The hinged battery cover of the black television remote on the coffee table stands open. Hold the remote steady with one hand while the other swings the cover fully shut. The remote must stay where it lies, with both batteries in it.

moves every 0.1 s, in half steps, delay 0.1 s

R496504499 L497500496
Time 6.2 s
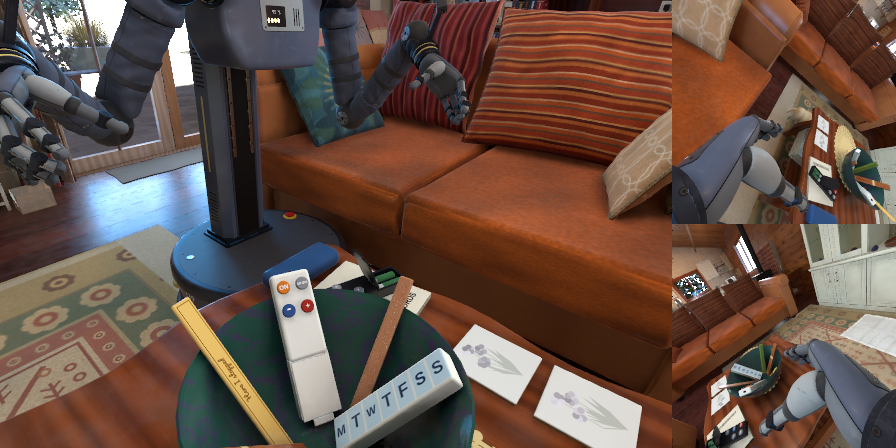C528 R431535363586550491490500400096t515488623i521606624m504606625r487607622l472604602e381559454 L557540461461538416411460523096t515512623i521394624m504394625r487393622l472396602e514568548

Lt507496501i500497499m500499500
Lt537473501i501491496m500491499r500496499
Lt558443487i503475486m500478495r498487495l497496497
Lt551418467i505470479m500461483r496472485l494491493
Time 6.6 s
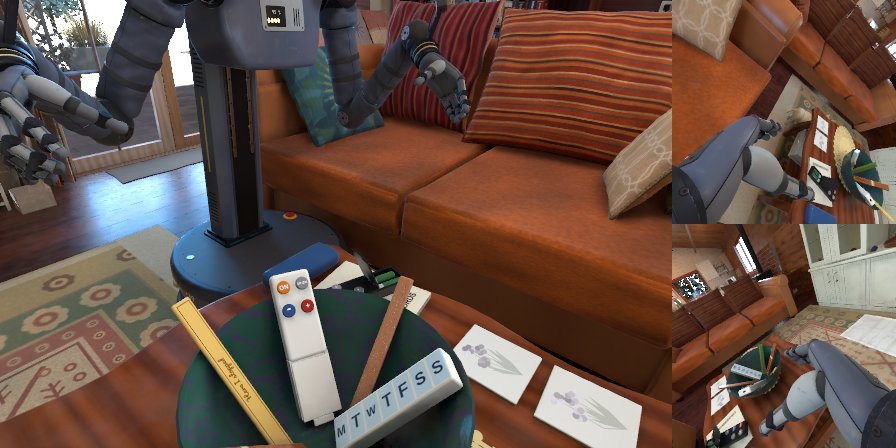C528 R430535363586551492490500400096t515488623i521606624m504606625r487607622l472604602e381559454 L557541461461538416411460523095t538499625i522390622m504388625r487391621l472396602e514568548

Lt511412453i505470475m500464479r496469480l490484486
Lt486438463i503484485l491484485
Lt480467480i501495495m501491491r499491492l494492492
Lt488490494i499501501m500499499
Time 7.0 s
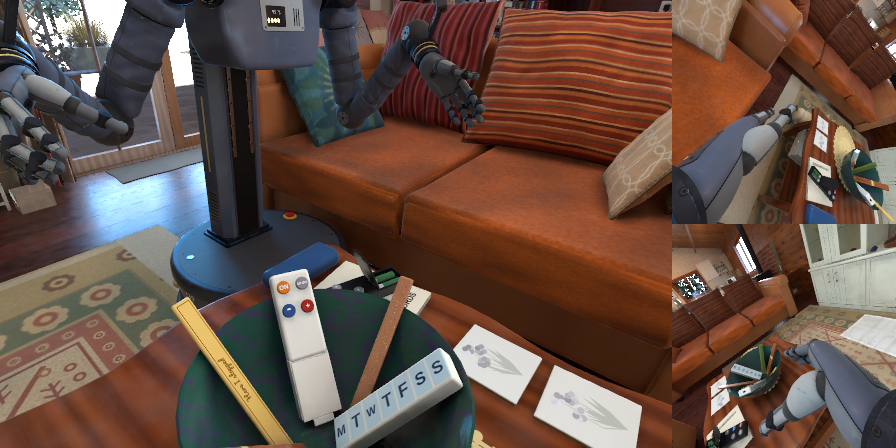C528 R430535363586551492490500400096t515488623i521606624m504606625r487607622l472604602e381559454 L557541461461538416411460523033t563401577i526359601m504348604r483358601l462381590e514568547

Lt495506506i493525519m500526518r500509508l499501500
Lt492521512i491557526m499573520r502555520l502523512
Lt483535511i493579519m501600485r505593496l510561505
Lt471543501i497561506m502578455r506585461l515575476
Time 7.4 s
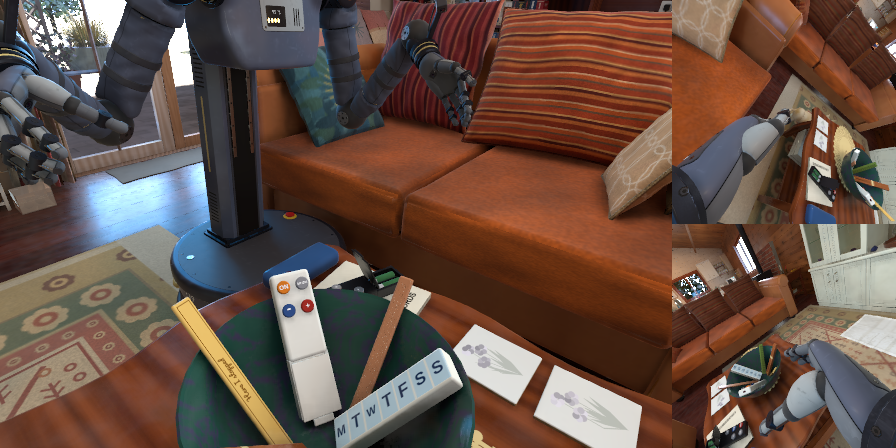C528 R430535363586551492490500400096t515488623i521606624m504606625r487607622l472604602e381559454 L557541461461538416411460523000t554412586i518400626m503398626r484391619l463396601e514568547

Lt472537494m502536456r507547447l512552456
Lt482523494i500509498
Li500504499m501502493l503502487
Lt497502498i500504499m500501495r500500496l501500495
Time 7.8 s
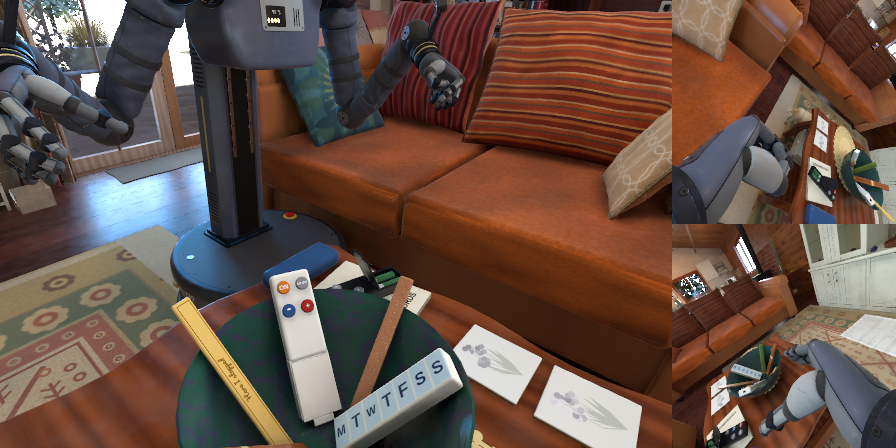C528 R430535363586551492490500400096t515488623i521606624m504606625r487607622l472604602e381559454 L557541461461538416411460523000t524454583i517448626m506456578r490460568l478462562e514568548

Rm500498500 Lt498502499i500504499
Ri498500500m500481499r500489501l500498501
Ri496500500m500456485r500458494l502476507 Lt499502499i500503499
Ri495500500m502444462r502436467l506446496 Lt498501498
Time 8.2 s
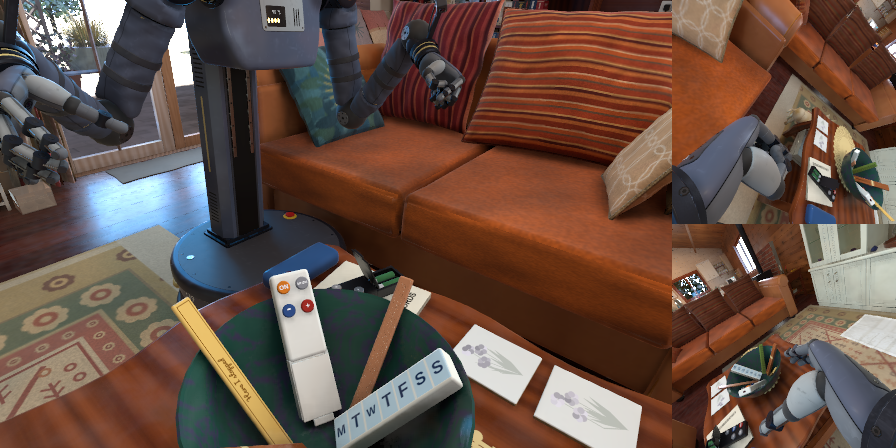C528 R430535363586551492490500400092t515488623i519606624m504585623r487591622l472598605e381559454 L557541461461538416411460523000t523456582i517451625m506457574r490460566l478462559e514568548

Rm502458456r503448447l507439468 Li500501500
Ri498500500m502482468r502476456l504462454 Lt499500499
Rl502488463
Rm500499494l500500483
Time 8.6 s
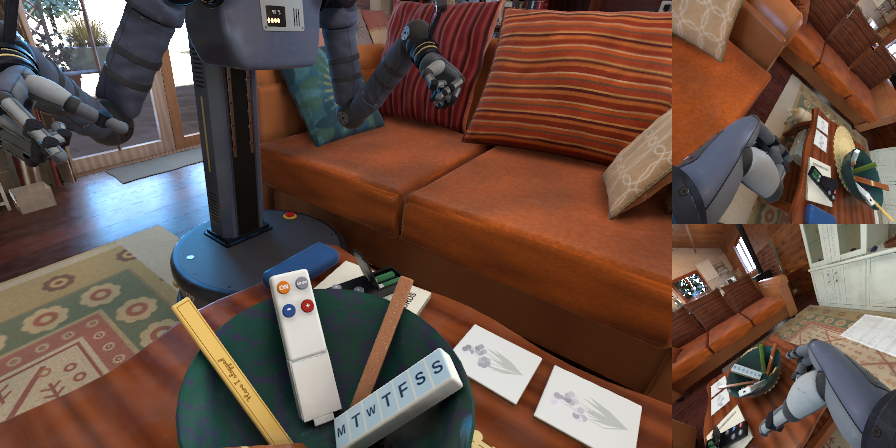C528 R430535363586551492490500400071t515488623i516604624m506544580r490539572l478538570e381559454 L557541461461538416411460523000t521456580i517453624m506457574r490460566l478462559e514568548

Rt500501500i500499500m500500496r500501495l501500494
R510508498501496504500t500509501i500491501 L491506481501506496500
R527514503499492508500t500513501i500488501m500500498 L479510461504516487500
R542522509498488513500t500508501i500492501 L469514440503524483500
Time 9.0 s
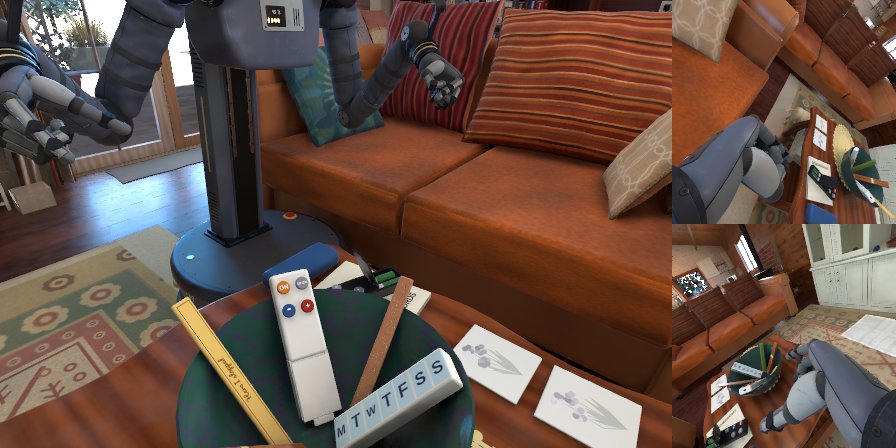C528 R433536364584553494493500400059t515496624i516597625m506544575r490540566l479539560e380559454 L555541458458541419411464528000t521456580i517453624m506457574r490460566l478462559e515568546

R556528517497486515500t500506500i500494500 L460514424502528479500
R562534520497486515500t500504501i500495501 L455514415502528479500
R562536520496488513500t500511501i500488501m500500498r500500498l500500498 L454514413502526479500e540490497
R562538520496488513500t500504500i500496500m501500500r500500499l500501500 L455516415502526479500e551484501
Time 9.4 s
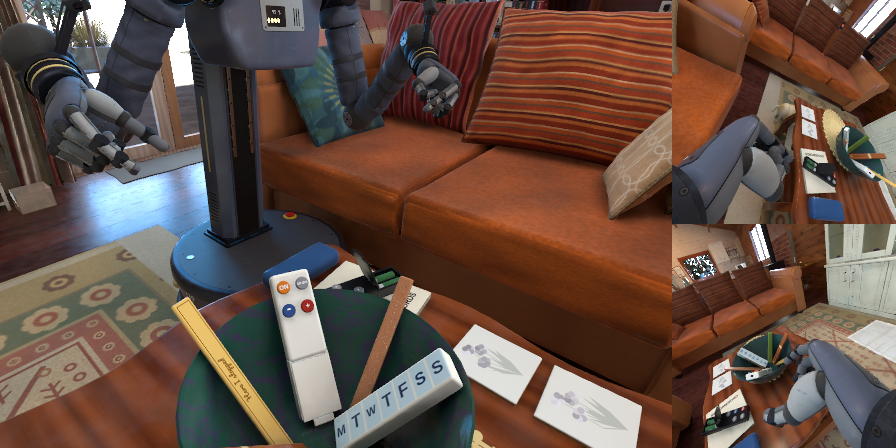C528 R445542368579561499502497400050t515502625i516590626m506544574r490540566l479539559e381560454 L547543443450548428414476544000t521456580i517453624m506457574r490460566l478462559e518568540

R562540520497486515500t500508500i500493500m500500498r500500498l500500499 L455516417502528479500
R560542520497486517500t500496499i500506499m500500501r500500501l500500501 L455518415500528480500e538486485
R560544518498486514500i499506500 L453518415500528478500e553478491
R560544518498486514500 L455520417502526477500e550476485
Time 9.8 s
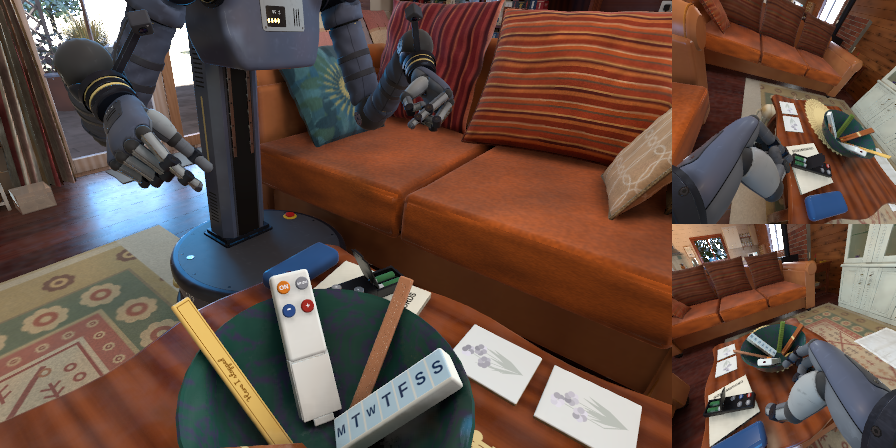C528 R460551374571570505513495401046t515505624i515589626m506544574r490540566l479539559e384561453 L536547423445559442423491564000t521456580i517453624m506457574r490460566l478462559e529563528

R560546518497486515500 L455522417502526479500e554470482
R560548516497486515500 L453522415500528480500e560464481
R560550516497486515500 L455522417500528480500e568454480
R557550514497486515500 L455526417501526482500e568448474
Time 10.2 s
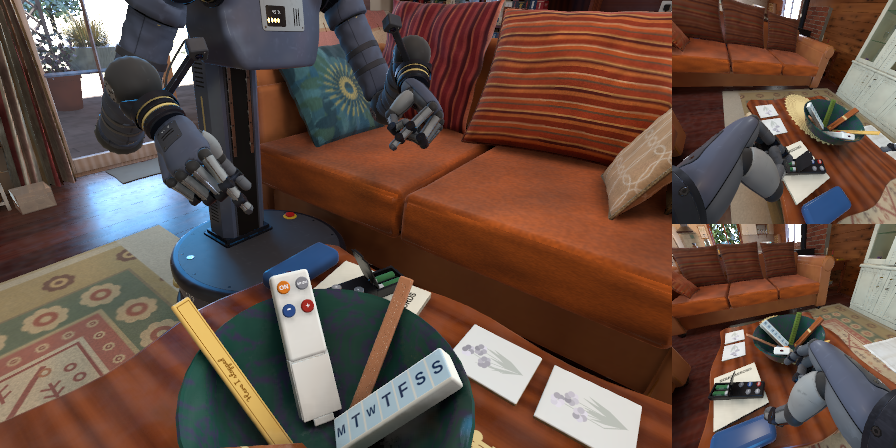C528 R473561378562578510523494403049t515503624i515591626m506544574r490540566l478539559e389563450 L525551405444569454438502579000t521456580i517453624m506457574r490460566l478462559e539555514

R557552512497486515500 L457528418502526479500e545456468
R557556510499486516500 L457532418502528479500e520466462
R556556508498486514500 L453534419500528480500e507470460
R551556503497486515500 L458538422500526480500
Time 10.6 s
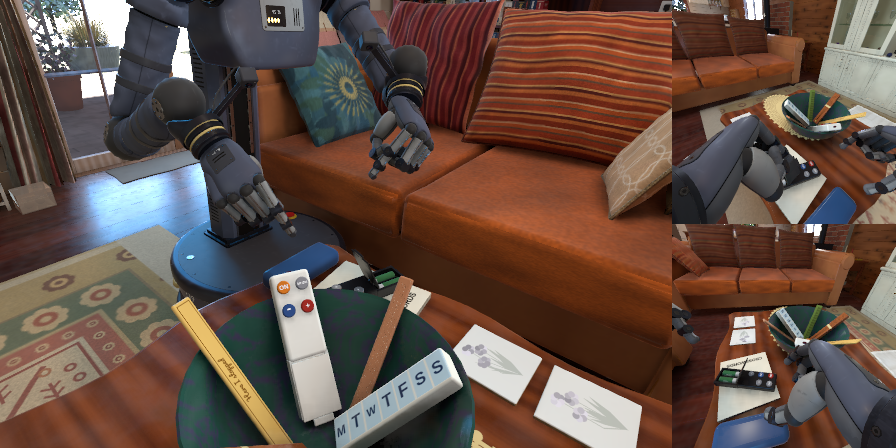C528 R486572381552585513533495406049t515503624i515591626m506544574r490540566l478539559e395565446 L516558389448579467458510590000t521456580i517453624m506457574r490460566l478462559e540545498

R545556500497486515500 L461540430500526480500
R536552496497488515500 L468542443500528480500e512470476
R527544491497488515500 L474542456500528480500e524466484
R517534491496488513500 L484536468501524482500e534468496
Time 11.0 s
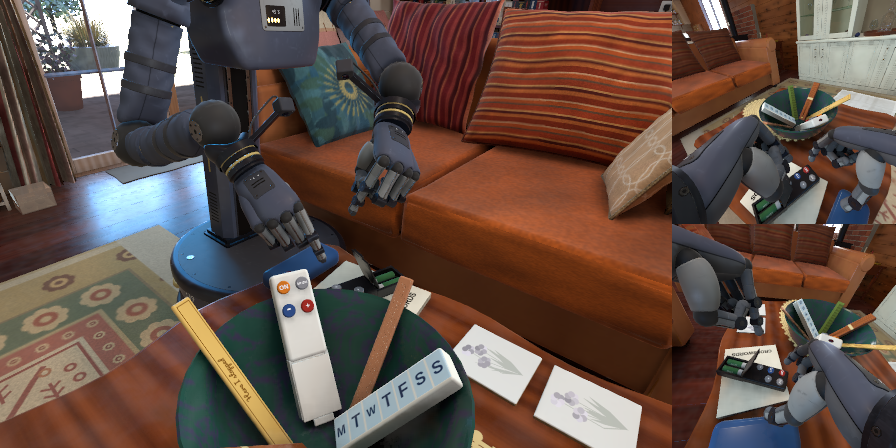C528 R493581380542590515541496409049t515503624i515591626m506544574r490540566l478539559e400566442 L510566378455586477477514596000t521456580i517453624m506457574r490460566l478462559e537538487

R510528490498488511500 L493530481501520484500e540474507
R505520493499492508500 L496520489500514490500e540486519
hold
hold
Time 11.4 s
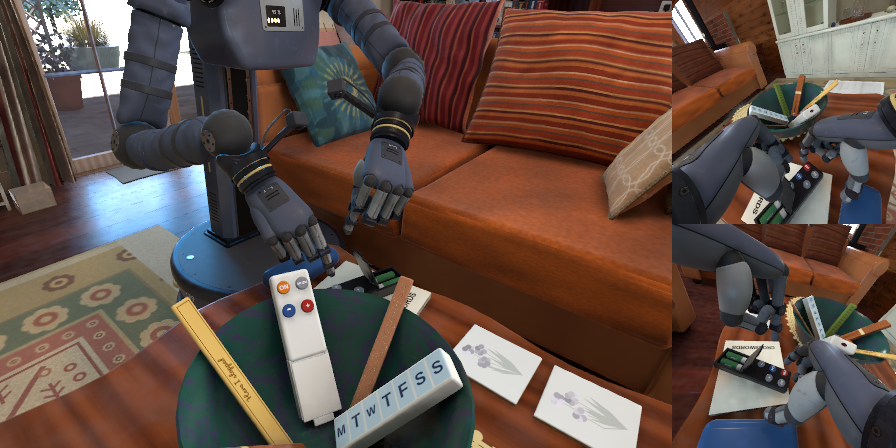C528 R495585379534593516547497412049t515503624i515591626m506544574r490540566l478539559e402566437 L508571375462591483492515598000t521456580i517453624m506457574r490460566l478462559e537530481

hold
L501506496
hold
L501506494
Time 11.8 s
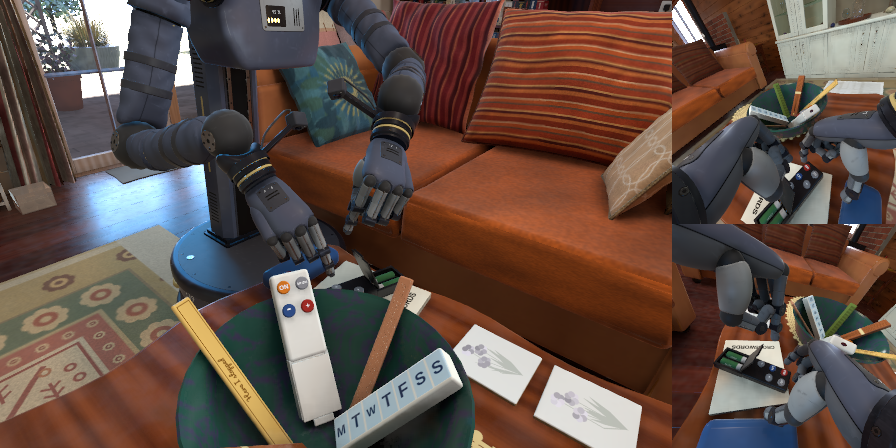C528 R495585379534593516547497412049t515503624i515591626m506544574r490540566l478539559e402566437 L508571375462591483491515598000t521456580i517453624m506457574r490460566l478462559e537530481

R500510498 L501508492
R500512498 L499510492
R500510500
hold
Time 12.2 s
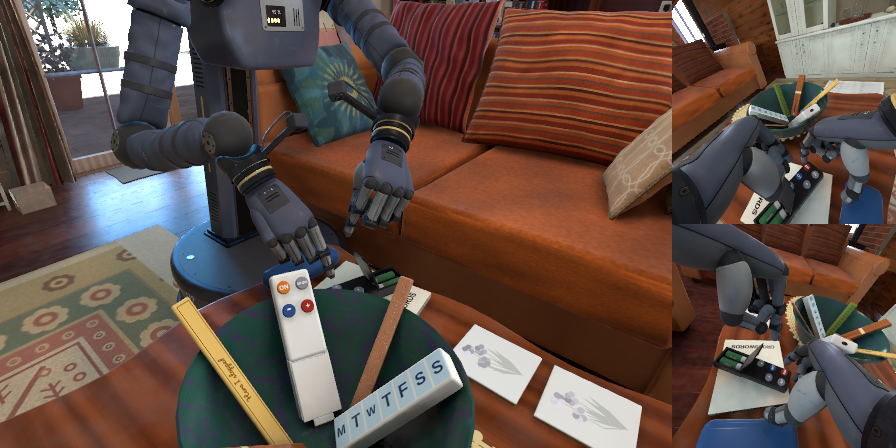C528 R495586379534593516547497412049t515503624i515591626m506544574r490540566l478539559e402566437 L508571375462591483491515598000t521456580i517453624m506457574r490460566l478462559e537530481

hold
R499508496
R505522483 L499512492
R511534470 L499518492e538504530
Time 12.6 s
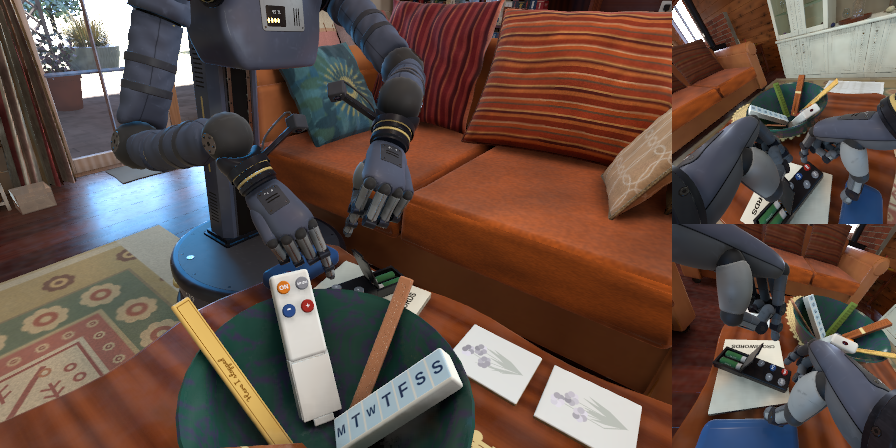C528 R495587378534593516547497412049t515503624i515591626m506544574r490540566l478539559e402566437 L508571375462591483491515598000t521456580i517453624m506457574r490460566l478462559e537530481

R513546467 L499522492502500500500e540502530
R511552472 L501522494e540504532
R506546477 L497520494e540504532
R502538479 L499516494e542502531
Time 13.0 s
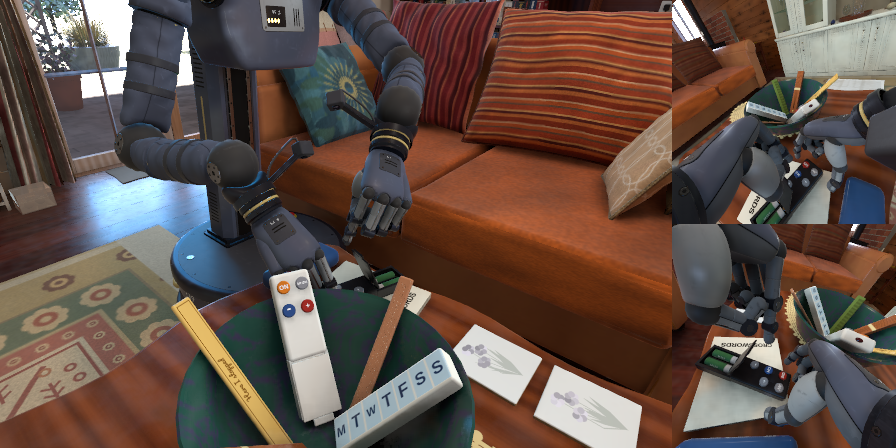C528 R498596371534593516547498412049t515503624i515591626m506544574r490540566l478539559e406566433 L508575375462591483491515599000t521456580i517453624m506457574r490460566l478462559e537529480

R499528484 L501514494e542502531
R500518490 L501512494e542502533
R499512496 Le542502533
R500508498
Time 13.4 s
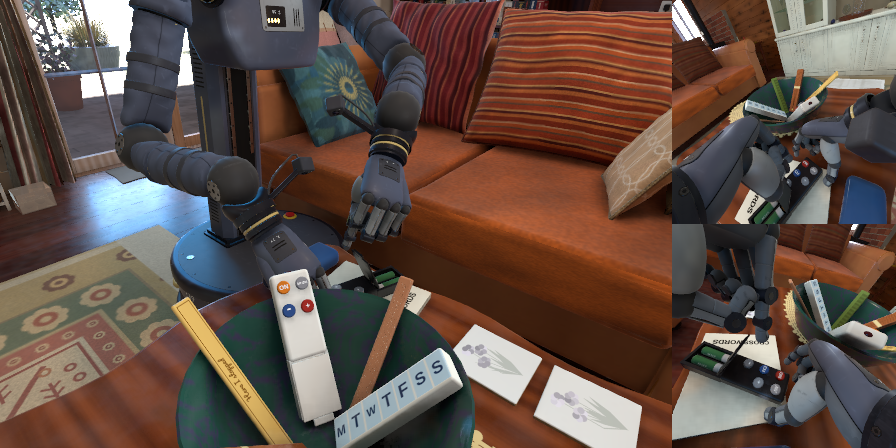C528 R498600369534593516547497412049t515503624i515591626m506544574r490540566l478539559e406565432 L508577375462591483491515599000t521456580i517453624m506457574r490460566l478462559e537528479

hold
hold
hold
hold
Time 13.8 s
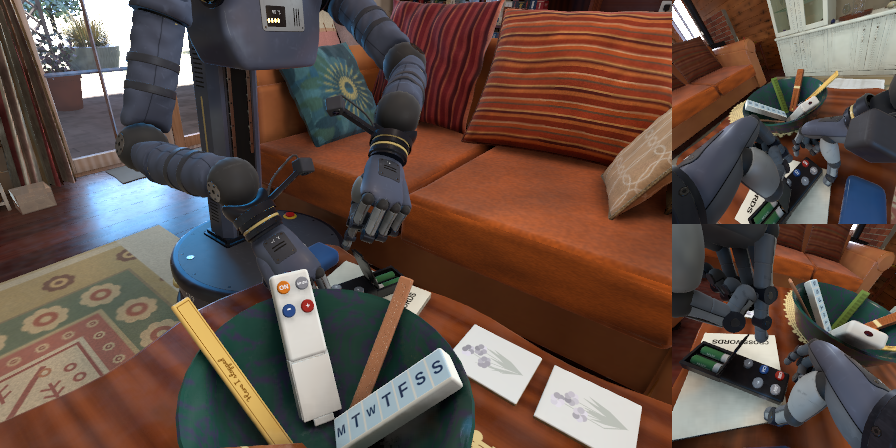C528 R498600369534593516547497412049t515503624i515591626m506544574r490540566l478539559e406565432 L508577375462591483491515599000t521456580i517453624m506457574r490460566l478462559e537528479

hold
L499504494
hold
hold
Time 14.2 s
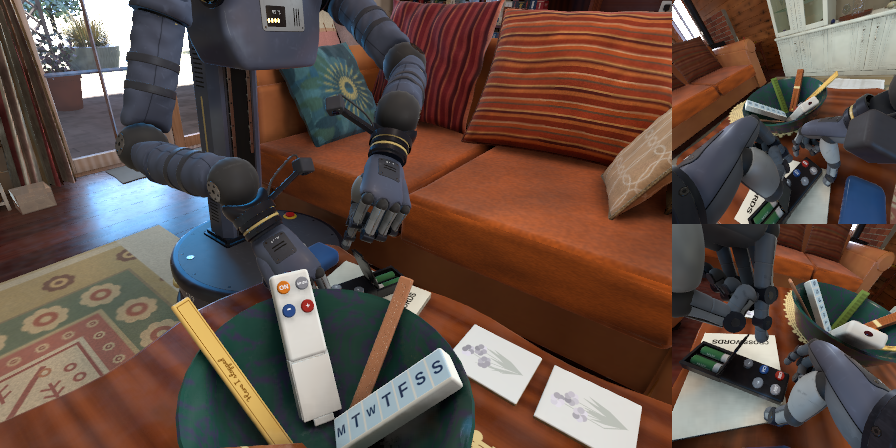C528 R498600369534593516547497412049t515503624i515591626m506544574r490540566l478539559e406565432 L508577375462591483491515599000t521456580i517453624m506457574r490460566l478462559e537528479

hold
Rt499510500i500494499 L499512492
Rt499513500i500490499 L499518492e538504530
Rt500513500i500490500 L497522492e540500530
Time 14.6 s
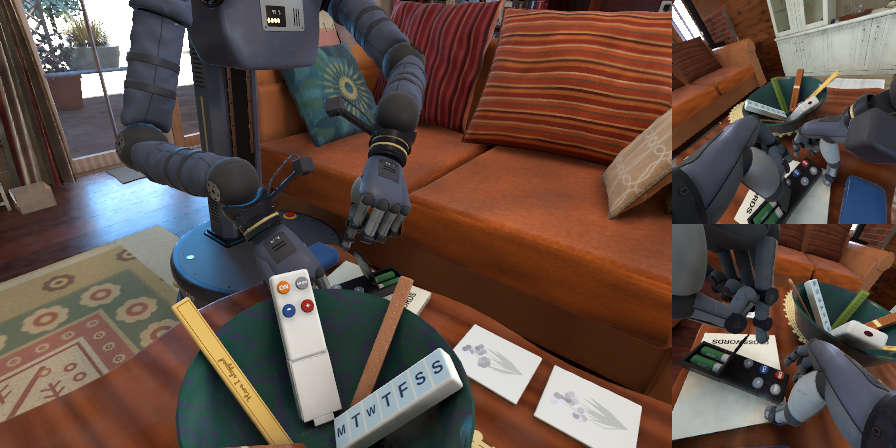C528 R498600369534593516547497412039t515510624i515585625m506544574r490540566l478539559e406565432 L507578374462591483491515599000t521456580i517453624m506457574r490460566l478462559e537528479

Rt500505500i500491500 L499522492e539502528
Rt501503500i501495500m500500499r500500499 L499524492e536508530
Rt501509499i501489499m500500497r500500497l501500498 L499524492e534510531
Rt502517497i502484497 L501524492
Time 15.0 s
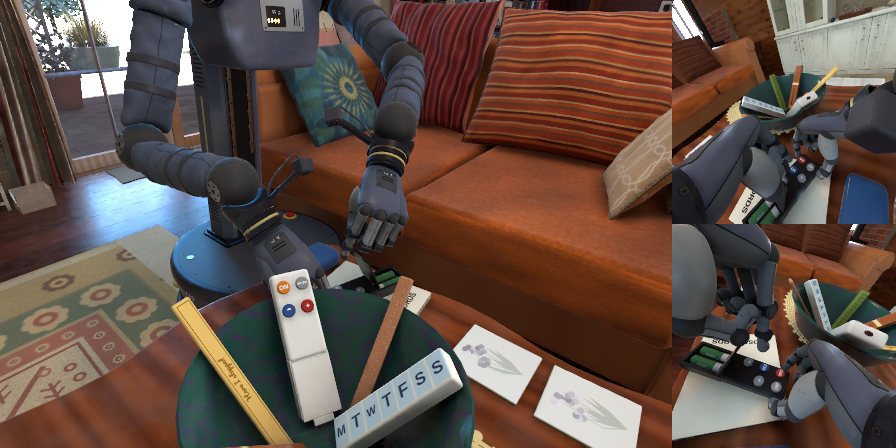C528 R498600369534593516547497412028t515517624i515577625m506544573r490540565l479539559e406565432 L507582374462591483491515599000t521456580i517453624m506457574r490460566l478462559e536528478

Rt501516497m500500497r500500497l501500497 L501522494
Rt501518497i501483497m500500497r500500497 L503520495
Rm500500497l501500498 L508516499
Rm500500497r500500497l500500498 L521512504
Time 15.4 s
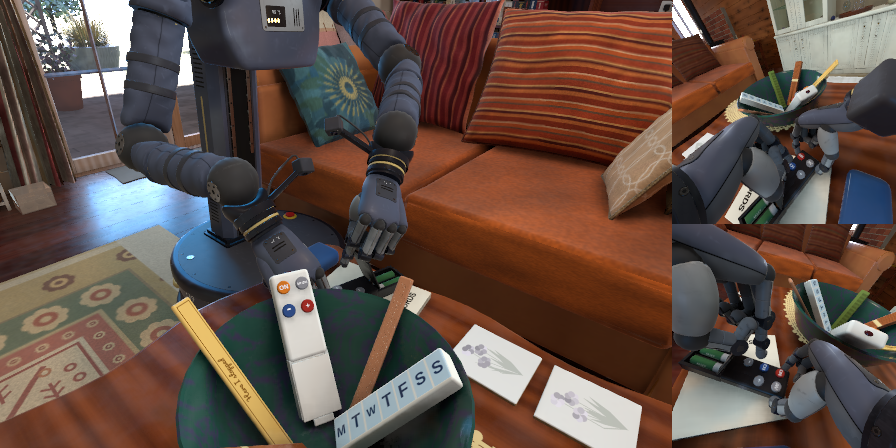C528 R498600369534593516547497412026t515518624i515576625m506544569r490540562l479539556e406565432 L508585375462591483491515599000t521456580i517453624m506457574r490460566l478462559e535529478

Ri502483497m500500497l500500498 L533506513498500498500
L540500519493500495500
Rm500500497r500501497l500501498 L543496523488502492500
L543500525484502489500
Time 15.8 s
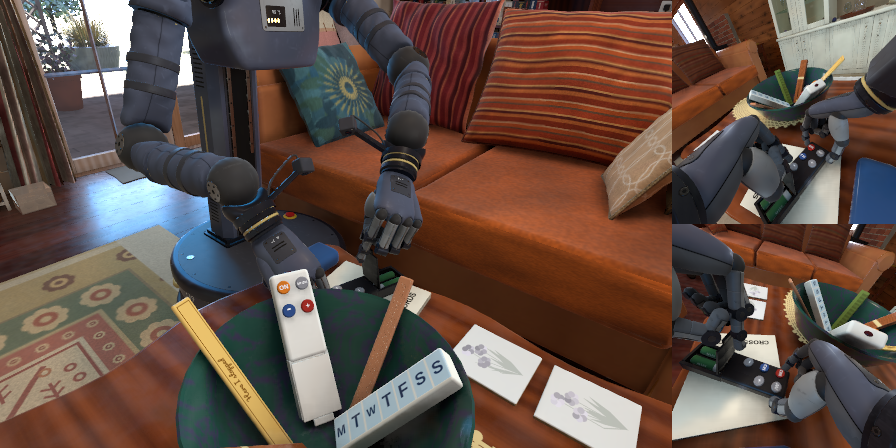C528 R498600369534593516547497412026t515518624i515576625m506544566r490540559l479540554e406565432 L516584379465591479493520598000t521456580i517453624m506457574r490460566l478462559e543530485

L543510527481502487500
Rm500501498r500501498l500501498 L539522526480504487500
L534530522481504487500
L525538518483502487500e538516564
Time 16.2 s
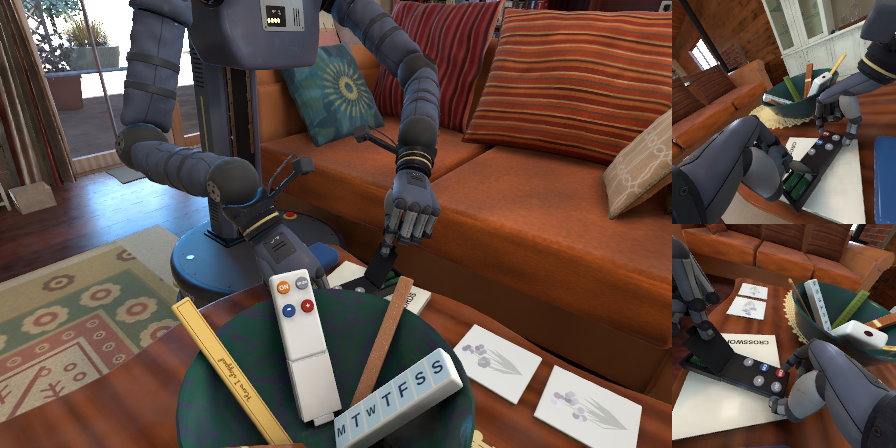C528 R498600369534593516547497412027t515518624i515576625m506544564r490541557l478541552e406565432 L525586384473590467497533594000t521456580i517453624m506457574r490460566l478462559e548534493

Rr499502499l500501500 L519538513484500489500
L510536508486500492500
L507530503489502494500
L504526501491502494500
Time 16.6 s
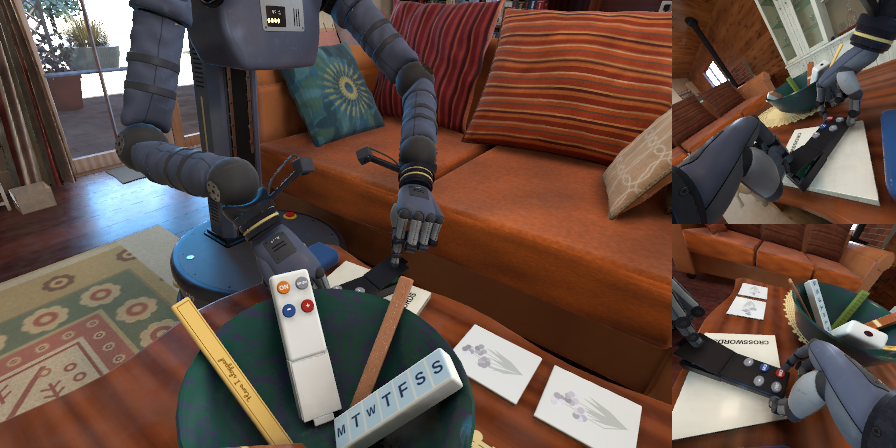C528 R498600369534593516547497412027t515518624i515576625m506545563r490543556l478542551e406565432 L529594387479588456501545589000t521456580i517453624m506457574r490460566l478462559e549539499

L500522502493500493500
L498520500
L498522498
L500526498
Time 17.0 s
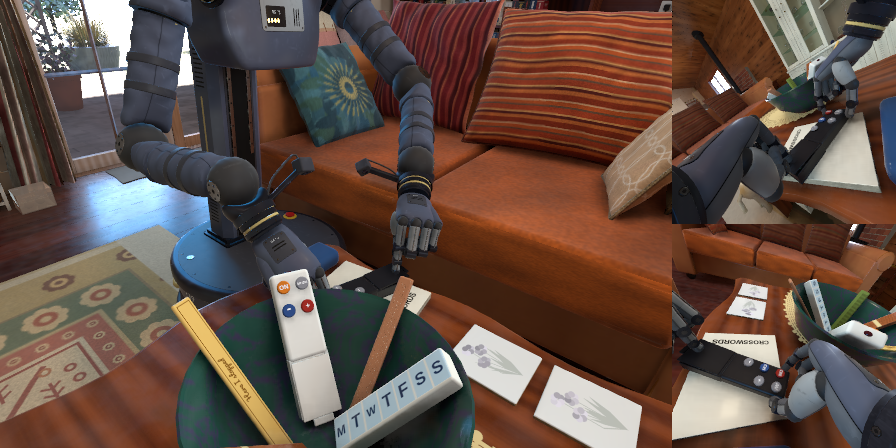C528 R498600369534593515547497412027t515518624i515576625m506545563r490543556l478542551e406565432 L529597387482586453502549587000t521456580i517454624m506457574r490460566l478462559e547541500

L500530500i500498501
L500528500
hold
Li499497501
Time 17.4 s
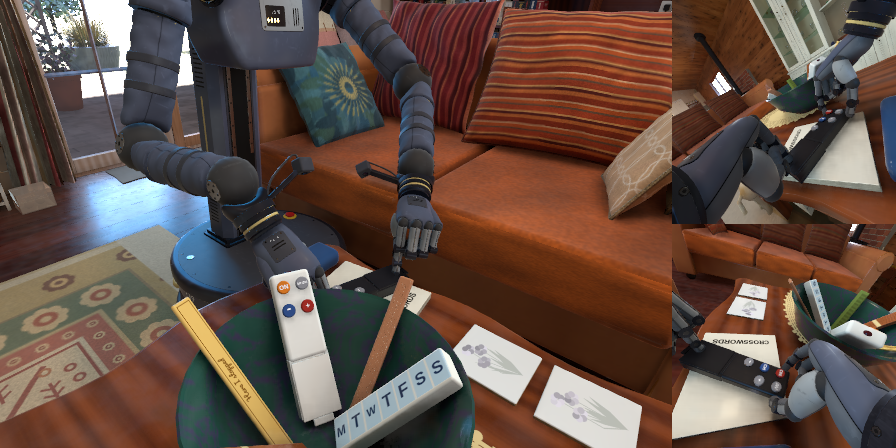C528 R498600369534593515547497412027t515518624i515576625m506545563r490543556l478542551e406565432 L530597387482586452502549587000t521456580i518453624m506457574r490460566l478462559e547540499

hold
Li499497501
hold
Li499497501
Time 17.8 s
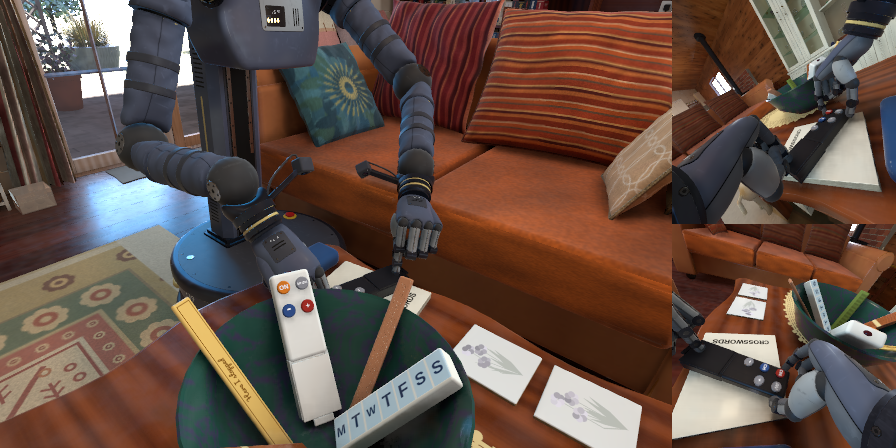C528 R498600369534593515547497412027t515518624i515576625m506545563r490543556l478542551e406565432 L530597387482586452502549587000t521456580i517453624m506457574r490460566l478462559e547540499

R501508496
hold
Li499496501
hold
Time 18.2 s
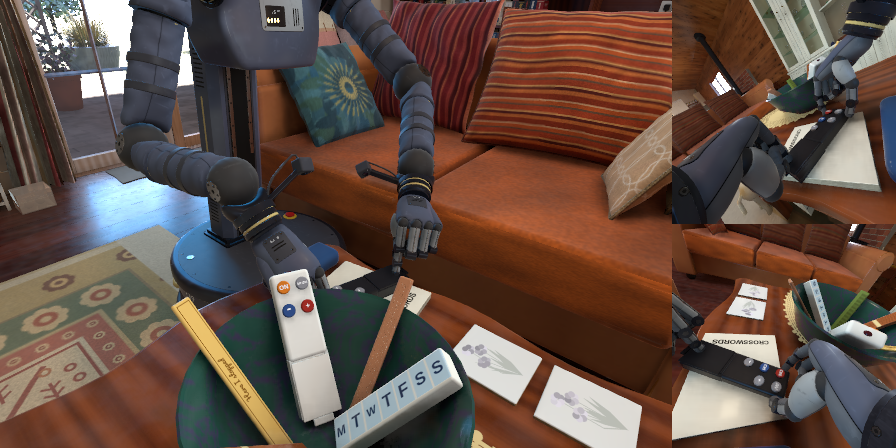C528 R498600369534593515547497412027t515518624i515576625m506545563r490543556l478542551e407565432 L530597387482586452502549587000t521456580i517453624m506457574r490460566l478462559e547540499

hold
Rt501509499i501491499 L498508500i499495502
Rt500501500i500499500 L496488503
Rt500499500i500502500 L495466507i499497501
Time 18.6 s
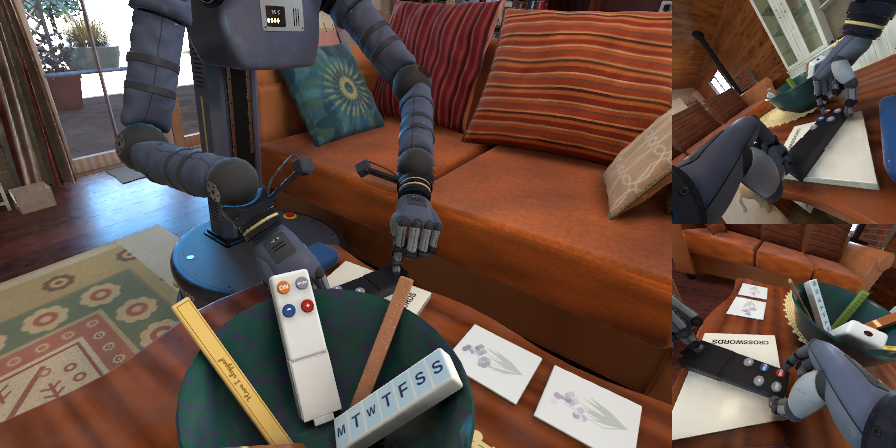C528 R498600368534593516547497412028t515517624i515576625m506545563r490543556l478542551e407565432 L530596388482587454502547588000t521456580i517449625m506457574r490460566l478462559e547542501

Rt500498500i500503500 L494450513i500501500
Rt500497500i500504500 L495448519i501503499
R502504500t500492500i500507500m500499503r500499502l500499501 L494452523i501504499
R514490510t500487500i500512500m500500506r501497503l501498505 L491454528
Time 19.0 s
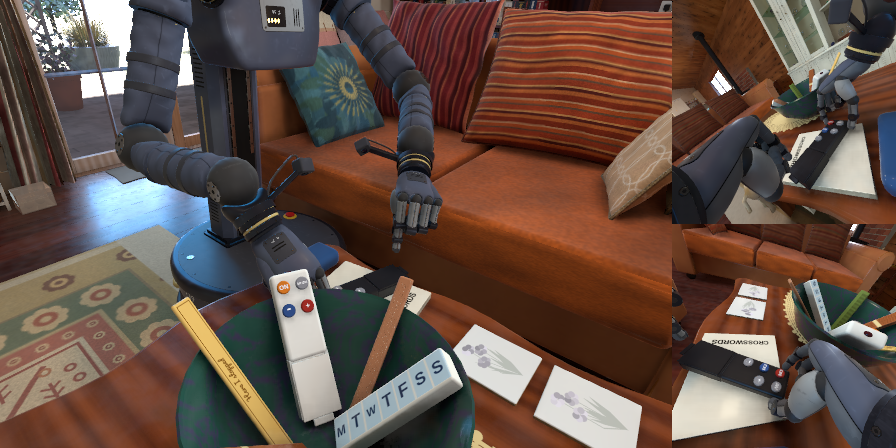C528 R498600368534593516547497412032t515515624i515580625m506545563r490543556l478542551e406565432 L529586391482587454502548588000t521456580i517451625m506457574r490460566l478462559e548544507

R522472522m500500506r500499505l500499503 L489458532
R512450536m500500506r500499503l501498505 L492460536
R493434544m500499505r500501505l501499504 L492464538
R469430544m500499504r500499505 L490468534
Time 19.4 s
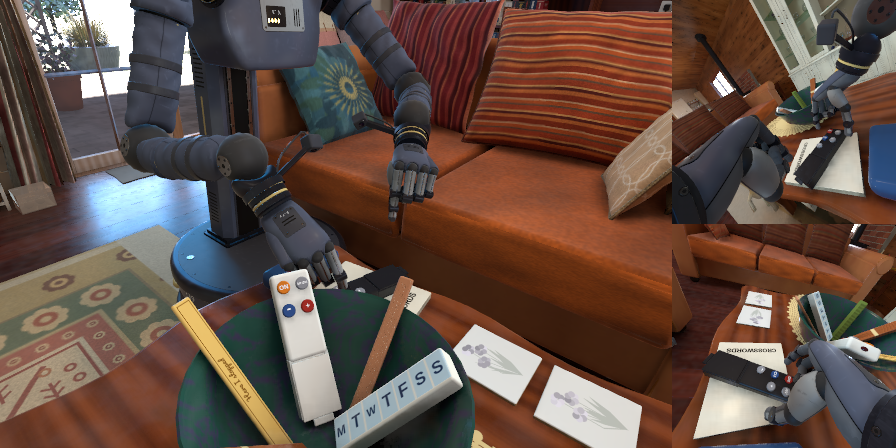C528 R501590375534593515547497412049t515503624i515591625m506544570r490541561l478540556e408566434 L528576399482587453502548588000t521456580i518452625m506457574r490460566l478462559e551546515

R452434539m500500503r500499505 L491474530
R447442532r500500502l500500502 L494482525
R448450525m500500501r500500501l500500501 L495486517
R459462519 L495494509
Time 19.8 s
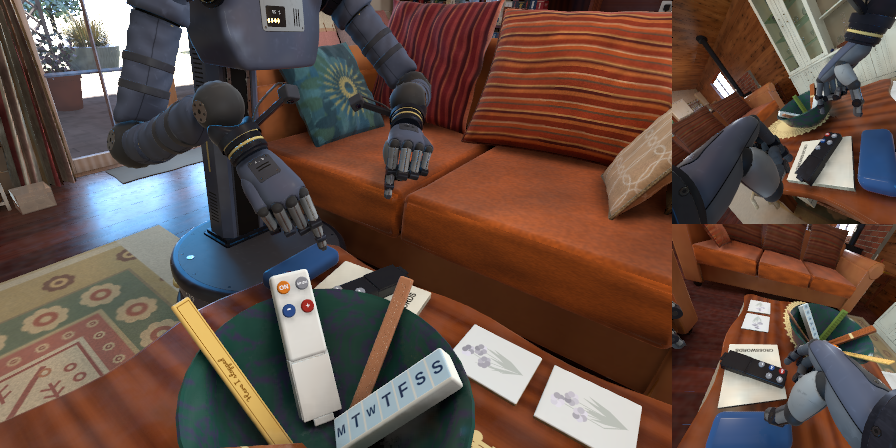C528 R489573384535593515547497412050t515502624i515591625m506544574r490541566l479539559e398565438 L526569406482587453502548588000t521456580i518452625m506457574r490460566l478462559e553547522

R470474511
R483490505
hold
hold
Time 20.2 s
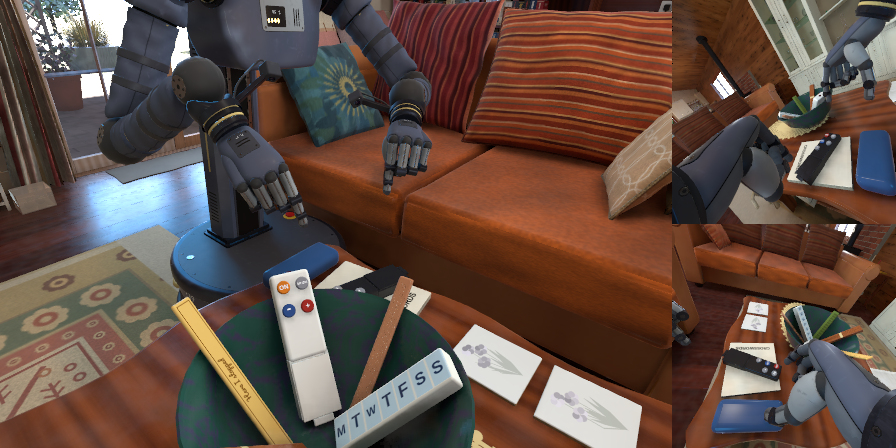C528 R485568386535593515547497412050t515502624i515591625m506543574r490540566l479539559e395564439 L526569407482587454502548588000t521456580i518452625m506457574r490460566l478462559e553547522

hold
hold
hold
R498506498
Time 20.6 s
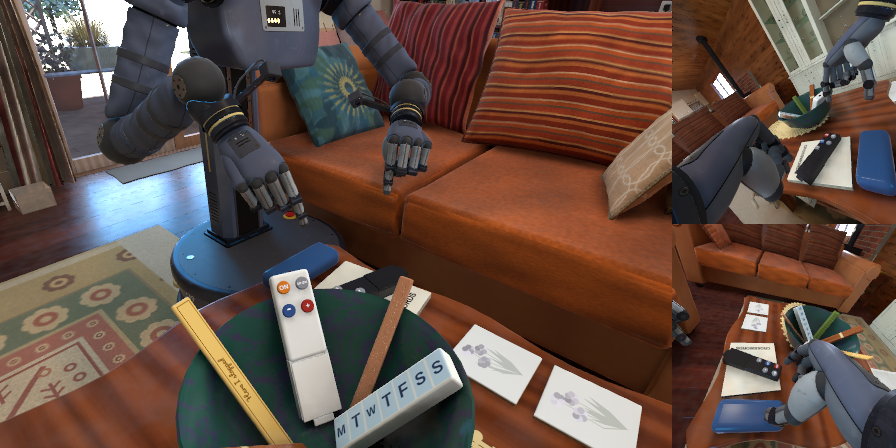C528 R485569386534593516547497412050t515502624i515591625m506543574r490540566l479539559e395564439 L526569407482587454502548588000t521456580i518452625m506457574r490460566l478462559e553547522

hold
hold
hold
hold
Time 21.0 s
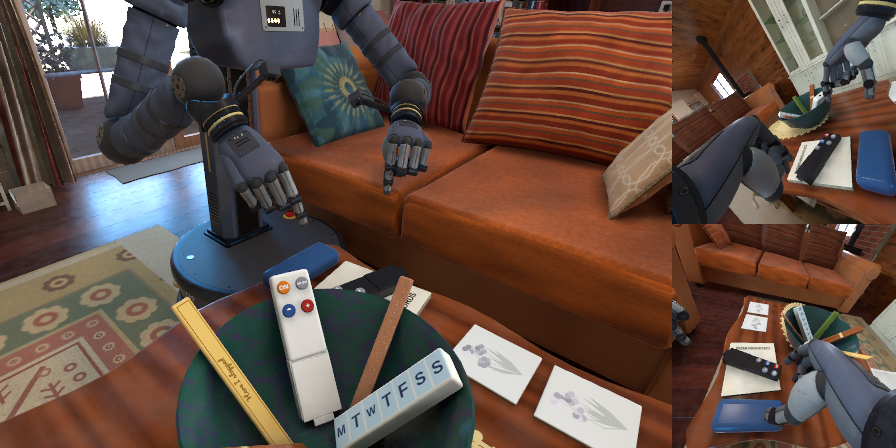C528 R485568386534593516547497412050t515502624i515591625m506543574r490540566l479539559e395564439 L526569407482587454502548588000t521456580i518452625m506457574r490460566l478462559e553547522

hold
hold
hold
hold
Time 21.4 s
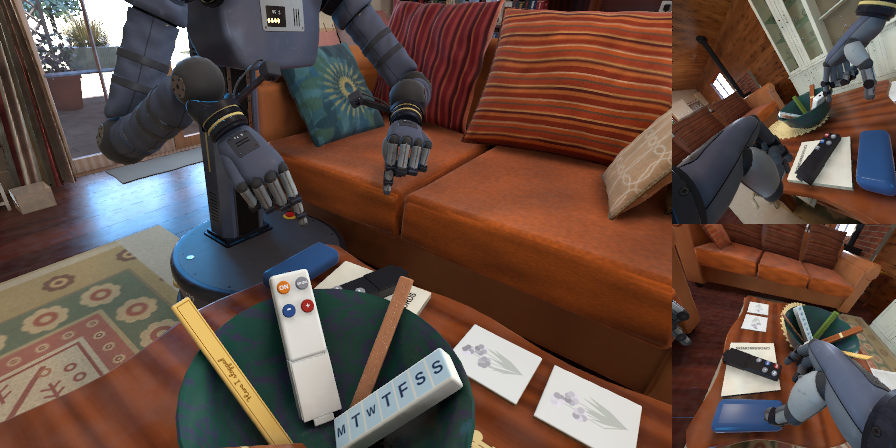C528 R485568386534593516547497412050t515502624i515591625m506543574r490540566l479539559e395564439 L526569407482587454502548588000t521456580i518452625m506457574r490460566l478462559e553547522

hold
hold
hold
hold
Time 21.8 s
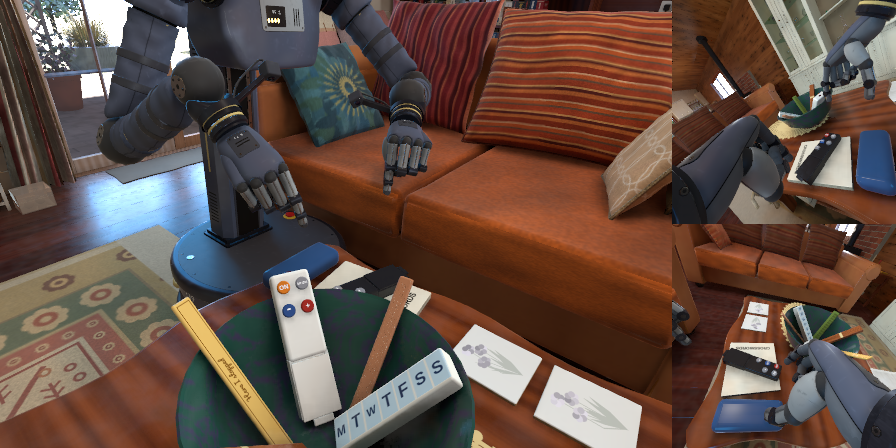C528 R485568386534593516547497412050t515502624i515591625m506543574r490540566l479539559e395564439 L526569407482587454502548588000t521456580i518452625m506457574r490460566l478462559e553547522

hold
hold
hold
hold
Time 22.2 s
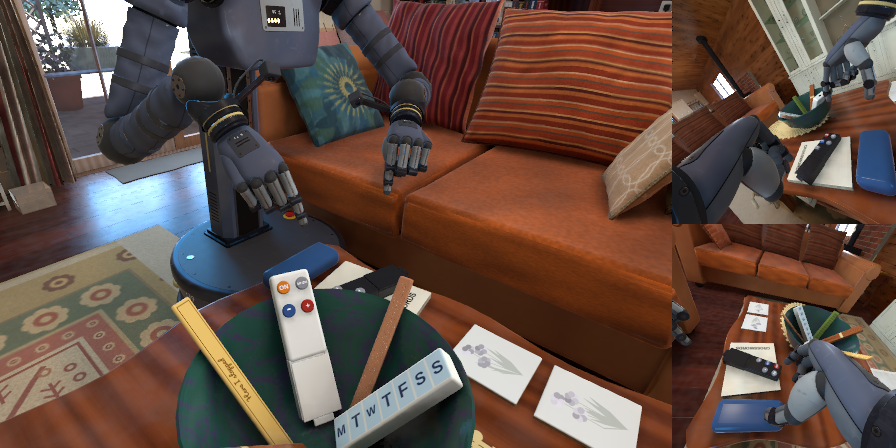C528 R485568386534593516547497412050t515502624i515591625m506543574r490540566l479539559e395564439 L526569407482587454502548588000t521456580i518452625m506457574r490460566l478462559e553547522

done
